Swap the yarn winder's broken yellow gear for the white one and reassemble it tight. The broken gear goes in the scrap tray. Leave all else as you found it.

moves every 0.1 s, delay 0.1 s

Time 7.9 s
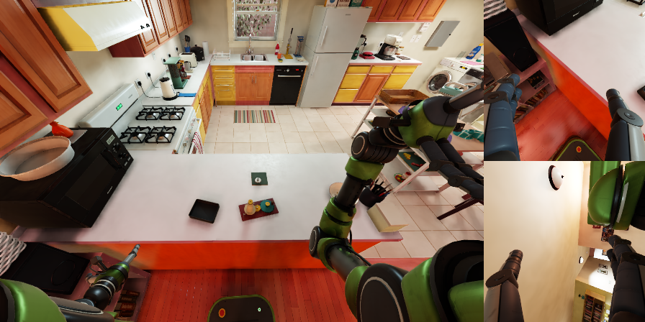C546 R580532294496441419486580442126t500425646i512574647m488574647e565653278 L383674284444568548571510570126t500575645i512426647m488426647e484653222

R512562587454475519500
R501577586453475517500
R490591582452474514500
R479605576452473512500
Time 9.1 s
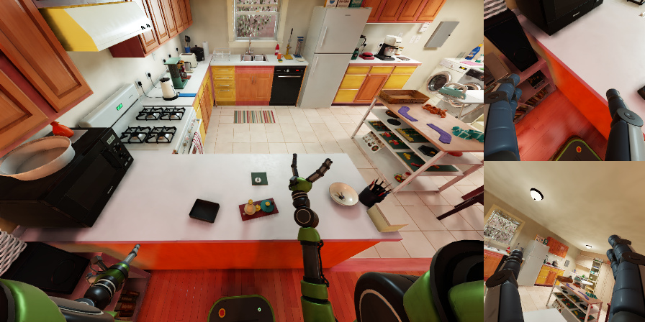C546 R570630371538453580569457442126t500425646i512574647m488574647e552663228 L383674285444568548571510570126t500575645i512426647m488426647e484654223

R525557525471487523500
R527553517471490522500
R528551509472492521500
R528549502472494520500
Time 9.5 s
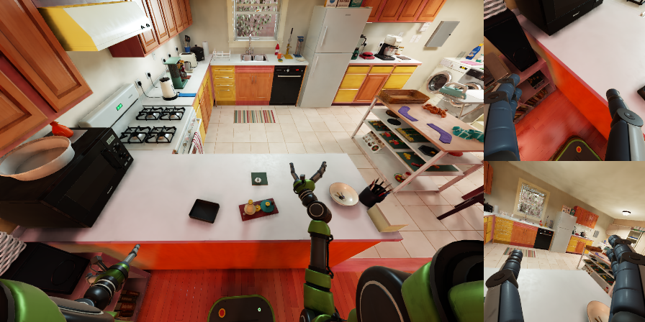C546 R578651380531493595588463469126t500425646i512574647m488574647e553663237 L383674284444568548571510570126t500575645i512426647m488426647e484653223

R527547496472496520500
R526543491473498519500
R525539486473499517500
R523536481474500516500
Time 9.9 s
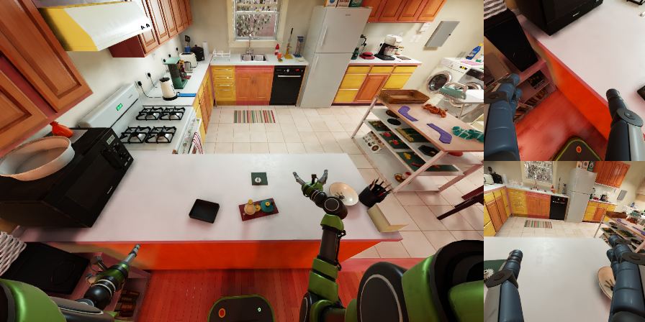C546 R587668379524531592596477483126t500425646i512574647m488574647e556663244 L383674284444568548571510570126t500575645i512426647m488426647e484653223

R522531478476500515500
R520527476478501513500
R519523475480501512500
R517519475481501510500
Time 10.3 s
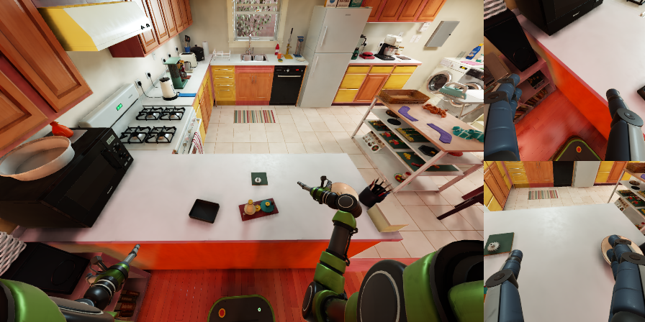C546 R595679372516559579599490488126t500425646i512574647m488574647e560662249 L383674284444568548571510570126t500575645i512426647m488426647e484653223

R515516475483502509500
R513512477485502508500
R511511479487502507500
R509508483489501505500
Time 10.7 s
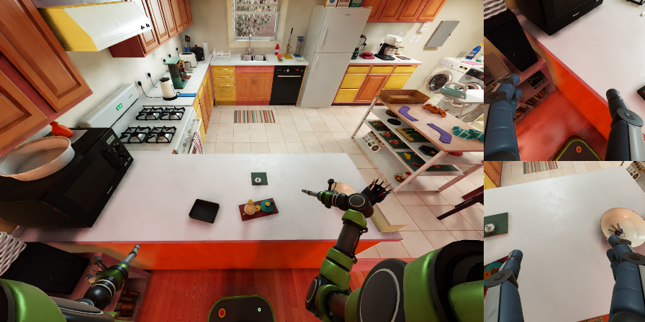C546 R600685364510575565599499487126t500425646i512574647m488574647e563662252 L383674284444568548571510570126t500575645i512426647m488426647e484653223

R507506486492501504500
R505504489494501502500
hold
hold
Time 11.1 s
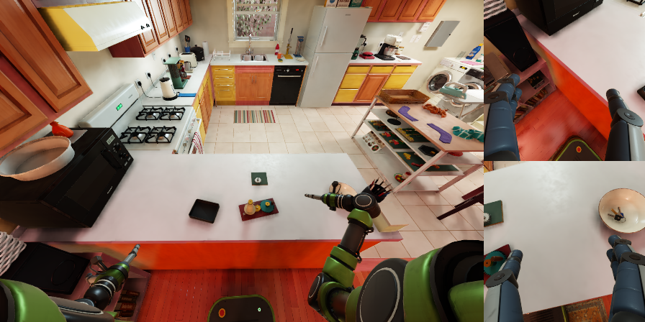C546 R602687359507582558599502486126t500425646i512574647m488574647e565661253 L383674284444568548571510570126t500575645i512426647m488426647e484653223

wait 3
R500500498
R499500497
R499500496
R499501497500500501500
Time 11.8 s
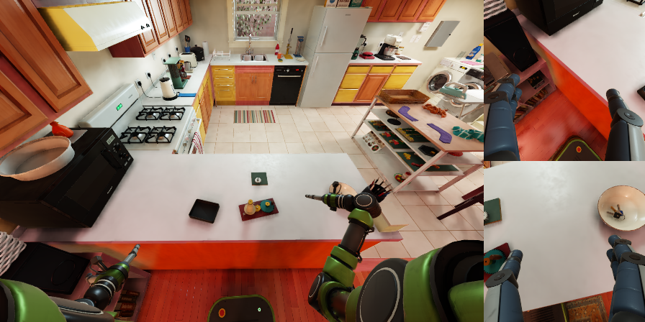C546 R602687359507582557599501485126t500425646i512574647m488574647e565661253 L383674284444568548571510570126t500575645i512426647m488426647e484653223

hold
R500500498
R500500498
Rt500506500i500494500m500494500 L499501498499501499500t500494500i500506500m500506500
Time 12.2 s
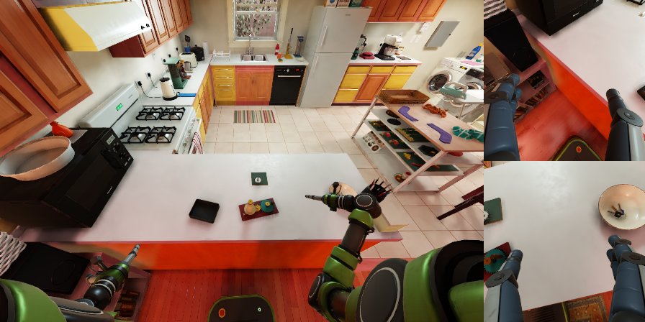C546 R602687359506582557599502485126t500425646i512574647m488574647e565661253 L383674284444568548571510570126t500575645i512426647m488426647e484653223

Rt500512500i500488500m500488500 L502500506498504497500t500488500i500512500m500512500
Rt500511500i500489500m500489500 L506499517497508496500t500488500i500512500m500512500
Rt500511499i500490499m500490499 L512498529496513494500t500489500i500511500m500511500
Rt500511500i500489500m500489500 L520497537494516492500t500489500i500511500m500511500
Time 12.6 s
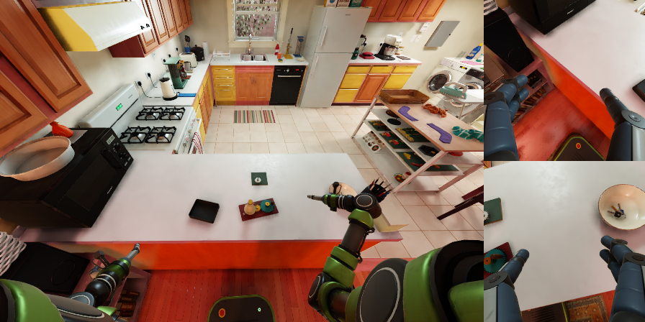C546 R602687359506582557599502485105t500438646i512560647m488560647e565661253 L385673290450571550577509564105t500562646i512440647m488440647e478656219

Rt500511500i500489500m500489500 L530495542493519491500t500489500i500511500m500511500
Rt500512500i500488500m500488500 L539494542493519492500t500489500i500511500m500511500
Rt500511500i500489500m500489500 L547495539494519493500t500489500i500511500m500511500
Rt500511500i500489500m500489500 L552496534494518494500t500489500i500511500m500511500
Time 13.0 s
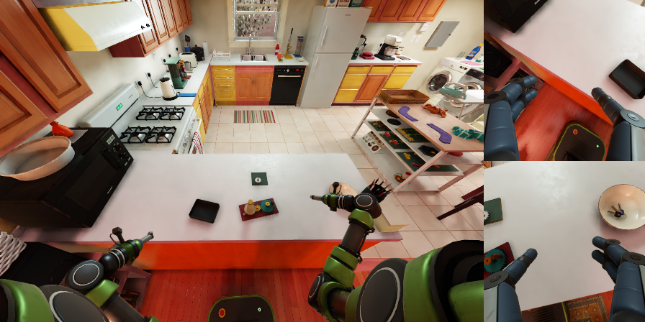C546 R602687359507582557599502485077t500452646i512546647m488546647e565661253 L398671306469579552589506545078t500548646i512453647m488453647e464660216

Rt500512500i500489500m500489500 L556498529495517494500t500489500i500511500m500511500
Rt500506500i500495500m500495500 L559499525496517495500t500489500i500512500m500512500
Rt500501500i500499500m500499500 L561502520497516495500t500488500i500512500m500512500
Rt500504499i500497499m500497499 L562503516498516495500t500494499i500504499m500504499
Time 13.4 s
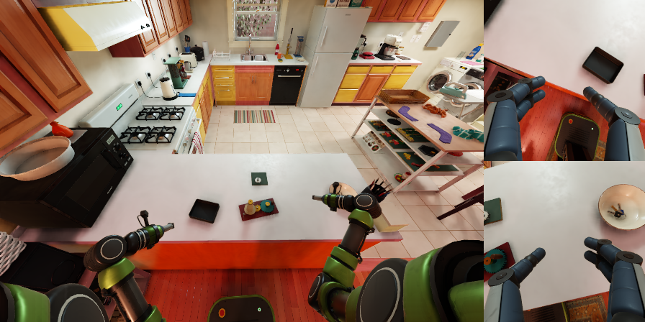C546 R602687359507582557599502485060t500462646i512538647m488538647e565661253 L419670316484584552597503526051t500534646i512467647m488467647e455661213

Rt500517496i500487498m500487498 L563504512499516495500t500498500i500501500m500501500
Rt500501500i500499500m500499500 L564505508500516495500t500494498i500504499m500504499
Rt500497501i500501501m500501501 L565507505500515495500t500482495i500514497m500514497
Ri500504501m500504501 L565508502501515496500t500498500i500503500m500503500
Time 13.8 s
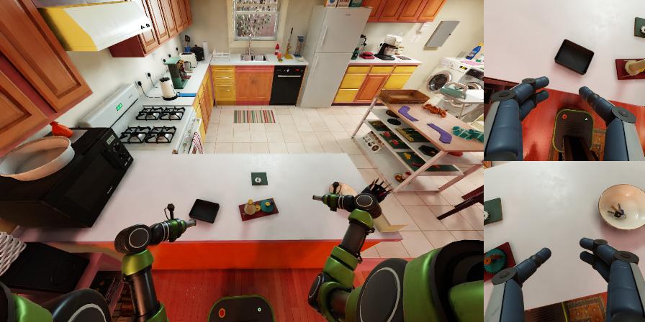C546 R602687359507582557599502485050t500467645i512534646m488534646e565661253 L442672321498585552600498508035t500525644i512473646m488473646e450661210

L565509499501515496500
L565510497501515496500
L565511495501515495500
L565511495501515495500
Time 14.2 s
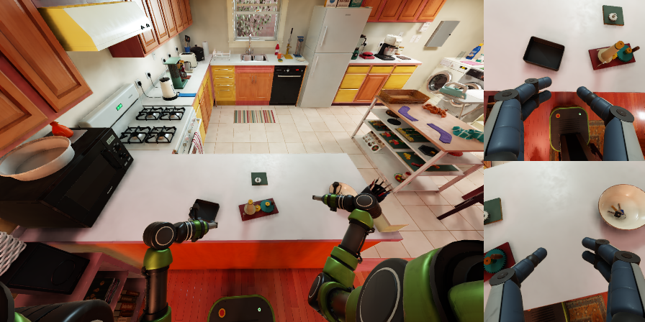C546 R602687359507582557599502485054t500464646i512535647m488535647e565661253 L465674321510585552599494490039t500528645i512472646m488472646e443660208

L565510494501515495500
L565510494501515496500
L565509494501515496500
L566508495500515497500
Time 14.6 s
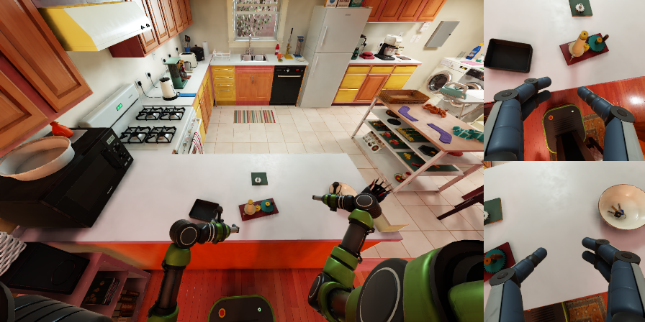C546 R602687359507582557599502485054t500464646i512535647m488535647e565661253 L488677320523583550596490473040t500529645i512472646m488472646e438661213

L566506495500515497500
L567504495500515497500
L566503494500515497500
L565503493500515497500
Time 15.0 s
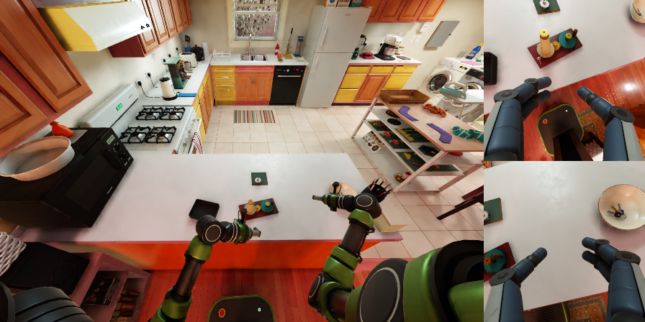C546 R602687359507582557599502485054t500464646i512535647m488535647e565661253 L512678318534583545589488456040t500529645i512472646m488472646e439663224

L561506490500515498500
L555508487500514498500
L544508488500511498500
L531506490500508498500
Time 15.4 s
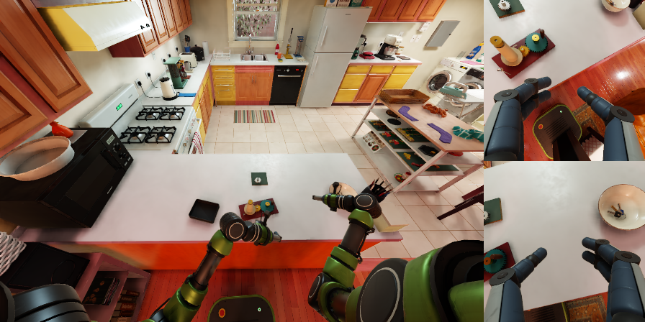C546 R602687359506582557599502485054t500464646i512535647m488535647e564661253 L531680315542582538580486442040t500529645i512472646m488472646e444663233

L517504494
hold
L501501498500501500500
hold
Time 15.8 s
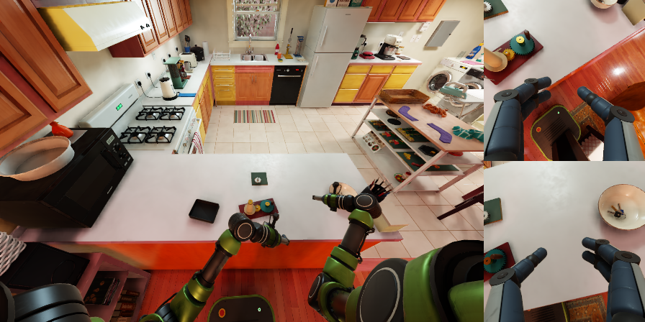C546 R602687359506582557599502485054t500464646i512535647m488535647e565661253 L536681314544582537578485439040t500529645i512472646m488472646e446663234

hold
L499501498 B501501500
B505507499
B512517497
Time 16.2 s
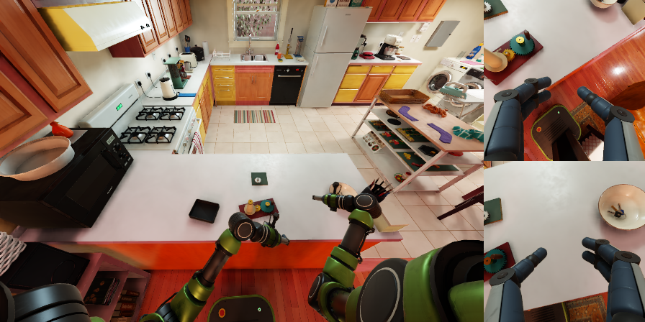C546 R602687359506582557599503485054t500464646i512535647m488535647e564661254 L536681314544582537578485439040t500529645i512472646m488472646e445663235

B520527495
B527536494
B533544493
B537550492
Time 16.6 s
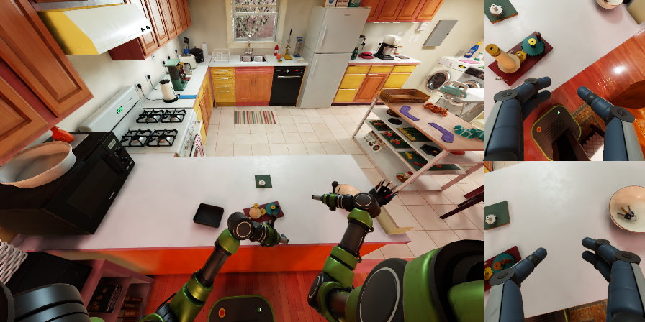C546 R601687360506582557599502486054t500464646i512535647m488535647e563661254 L535681315544582537578485439040t500529645i512472646m488472646e444663235

B539552491
L502500497500500500500 B539552491
B538550491
L506501500 B534546492
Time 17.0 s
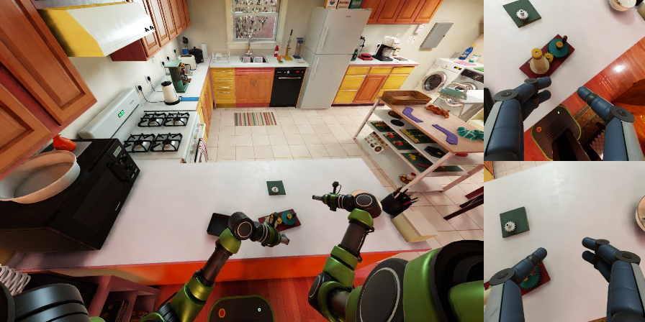C546 R605686361507582557599502485054t500464646i512535647m488535647e570661258 L538680316545581537578485439040t500529645i512472646m488472646e451663240

B529540493
B524532495
B518522496
L503500496 B510512498
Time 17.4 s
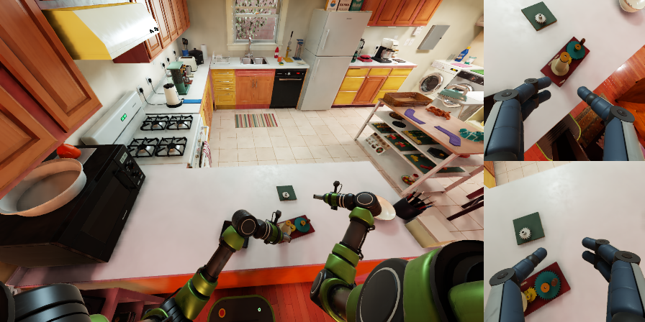C546 R607688362507582557599502485054t500464646i512535647m488535647e572660257 L540681317545582536578485439040t500529645i512472646m488472646e453663240

hold
hold
hold
hold
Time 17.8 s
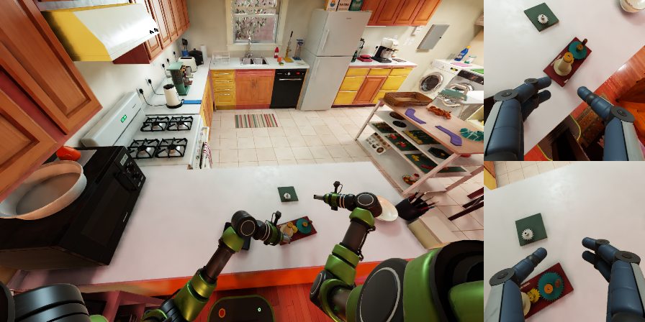C546 R606687362507582557599502485054t500464646i512535647m488535647e570661260 L539681317545582537578485439040t500529645i512472646m488472646e451663242

hold
hold
hold
hold
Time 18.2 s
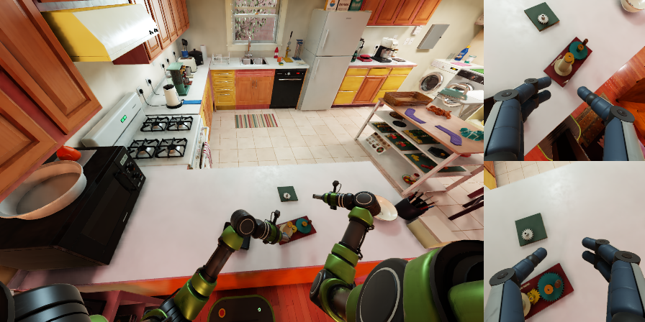C546 R605687362507582557599502485054t500464646i512535647m488535647e570661259 L539681317545582536578485439040t500529645i512472646m488472646e452663240

hold
hold
hold
hold
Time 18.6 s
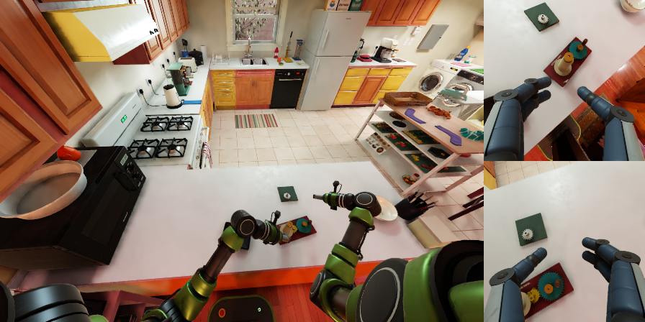C546 R605687363507582557599502485054t500464646i512535647m488535647e570661260 L539681318545582537578485439040t500529645i512472646m488472646e451663242

hold
hold
L501500498
hold
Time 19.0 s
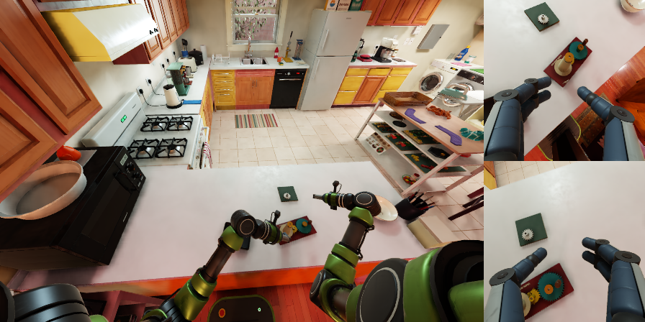C546 R605687362507582557599502485054t500464646i512535647m488535647e570661259 L539681317545582536578485439040t500529645i512472646m488472646e451663241

hold
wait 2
R501501499
hold
L503501498
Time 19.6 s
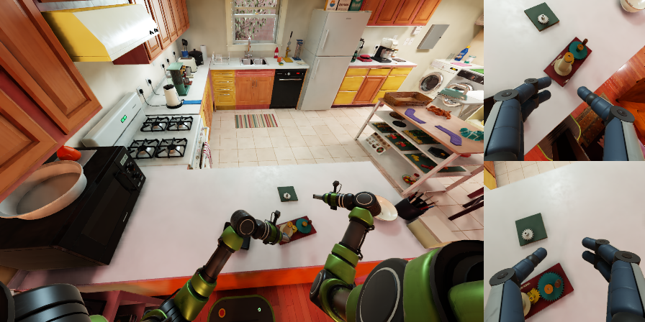C546 R605687363507582557599502485054t500464646i512535647m488535647e570661259 L539681317545582536578485439040t500529645i512472646m488472646e451663241

L503502497
hold
hold
L502501499
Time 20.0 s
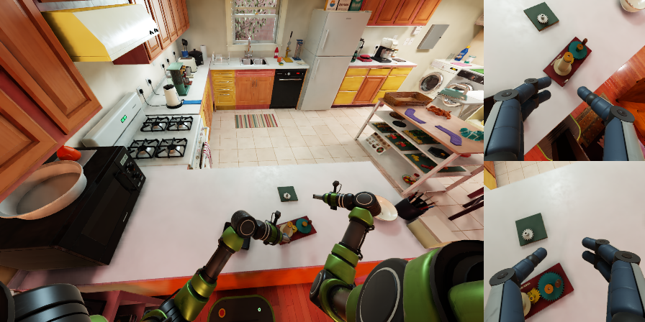C546 R605687362507582557599502485054t500464646i512535647m488535647e570661259 L539681317545582536578485439040t500529645i512472646m488472646e451663241

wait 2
R502503499 L502503499
R502510499e500508504 L501509499e500509502
R502517498e500516504 L501517498e500517502
R501522498e500522504 L501522498e500523502
